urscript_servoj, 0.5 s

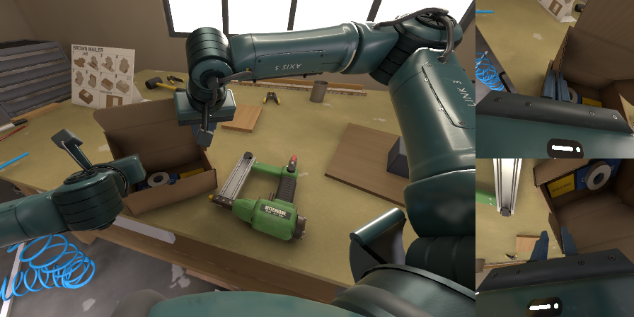R joints 116 39 -100 115 -101 80 86, 490 -128 185, 54 -2 -84, 12 99 6, 26. L joints 82 31 -89 125 -163 94 94, 513 76 134, 91 2 -42, 4 -100 5, 2. Torso joints 282. Base. Head -26 40. Camera 105 -37 420, 69 -33 -64, -43 -90 0
servoj([2.0293, 0.6783, -1.7511, 2.0125, -1.7570, 1.3992, 1.4969]) # right
rq_move(195) # right
servoj([1.4327, 0.5490, -1.5620, 2.1801, -2.8372, 1.6458, 1.6419]) # left
rq_move(250) # left
set_torso([0.282])
set_base([0.000, 0.000, 0.0000])
set_head([-0.4492, 0.7000])

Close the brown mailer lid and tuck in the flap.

servoj([2.0985, 0.9160, -1.6818, 1.9451, -1.5358, 1.3877, 0.9758]) # right
rq_move(158) # right
servoj([1.4335, 0.5497, -1.5572, 2.1731, -2.8165, 1.6414, 1.6360]) # left
rq_move(255) # left
set_torso([0.281])
set_base([0.000, 0.000, 0.0002])
set_head([-0.4476, 0.7004])
